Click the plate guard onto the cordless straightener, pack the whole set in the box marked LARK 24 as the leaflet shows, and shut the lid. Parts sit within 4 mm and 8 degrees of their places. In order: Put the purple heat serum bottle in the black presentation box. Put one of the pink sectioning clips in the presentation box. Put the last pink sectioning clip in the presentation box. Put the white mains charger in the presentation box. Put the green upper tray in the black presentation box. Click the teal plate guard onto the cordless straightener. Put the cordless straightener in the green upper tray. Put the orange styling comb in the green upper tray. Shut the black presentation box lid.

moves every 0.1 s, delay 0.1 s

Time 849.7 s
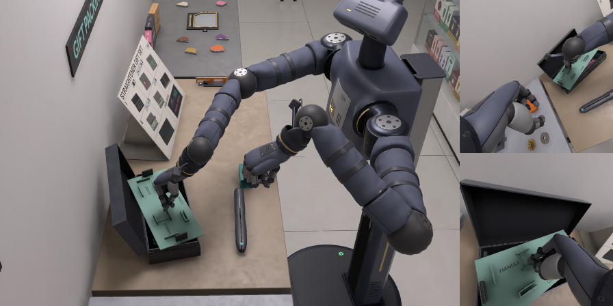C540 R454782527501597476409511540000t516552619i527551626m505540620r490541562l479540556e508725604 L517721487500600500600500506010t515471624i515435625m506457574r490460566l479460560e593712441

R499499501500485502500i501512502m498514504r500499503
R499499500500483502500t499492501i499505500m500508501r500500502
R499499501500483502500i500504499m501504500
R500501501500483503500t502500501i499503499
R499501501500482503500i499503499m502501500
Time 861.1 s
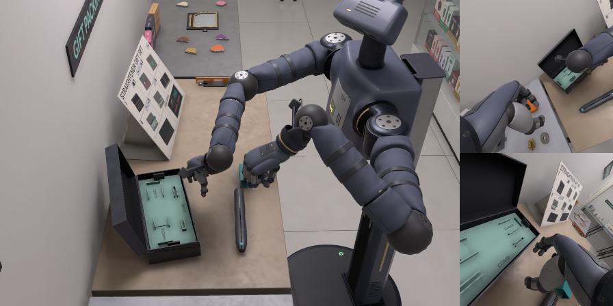C540 R476782551499600505455495589055t515512624i524581625m506582625r490540566l479539560e509725602 L517721487500600500600500506010t515471624i515435625m506457574r490460566l479460560e593712441

R516500518501529494500e499482500
R516500519500528494500e496488506
R516500519499528495500e494492514 Le500499500
R517500520499529495500e492498519
R517501520498529495500e491502526
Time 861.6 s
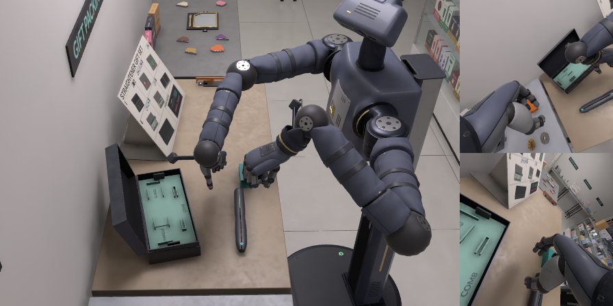C540 R485782560510599503506496600055t515512624i524581625m506582625r490540566l479539560e507716604 L517721487500600500600500506010t515471624i515435625m506457574r490460566l479460560e593712441

R517502520497529495500e490505532
R517502521497529495500e491496536
R518503522497528495500e492488537
R518503521496528495500e493492541
R519504522496529496500e495500547
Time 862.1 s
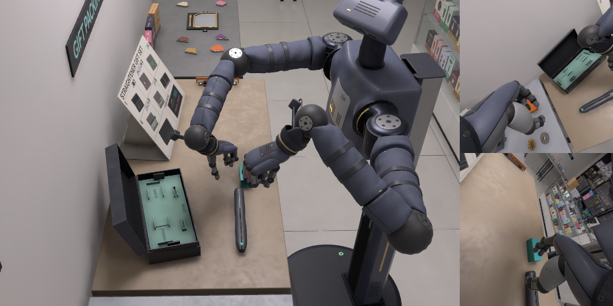C540 R495783571516598491556498583055t515512624i524581625m506582625r490540566l479539560e502714621 L517721487500600500600500506010t515471624i515435625m506457574r490460566l479460560e594711441

R519504523496529496500
R519504523495529497500
R520506523495529498500
R520506523495528498500e512512559
R518507521495526498500e516512556
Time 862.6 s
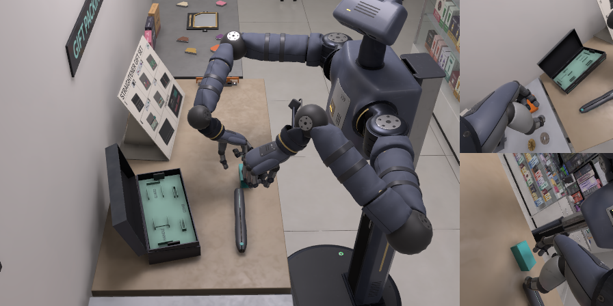C540 R505786582512596476590500543055t515512624i524581625m506582625r490540566l479539560e503715649 L517721487500600500600500506010t515471624i515435625m506457574r490460566l479460560e593712441

R516509518495523499500e517509547
R512513513496517499500e514507533
R507517508498510499500
R503512503499504500500
R501505500500501500500
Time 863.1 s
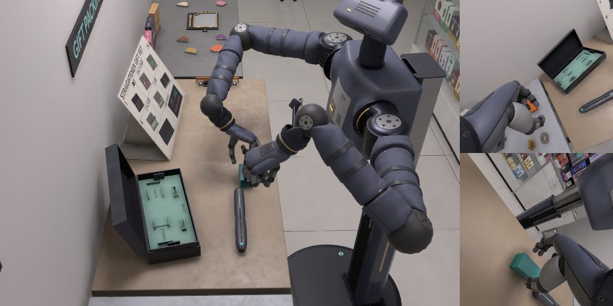C540 R512792591503594466600500508055t515512624i524581625m506582625r490540566l479539560e510720670 L517721488500600500600500506010t515471624i515435625m506457574r490460566l479460560e593712441

hold
R500500500
hold
hold
R500505500
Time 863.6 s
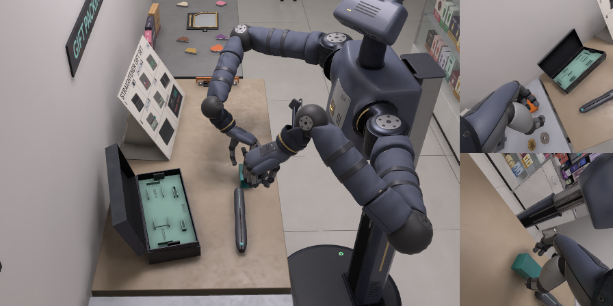C540 R512793591502594466600500507055t515512624i524581625m506582625r490540566l479539560e510721671 L517721487500600500600500506010t515471624i515435625m506457574r490460566l479460560e593712441

R501510500
R501514500
R501515500
R501513500499500500500
R500510500
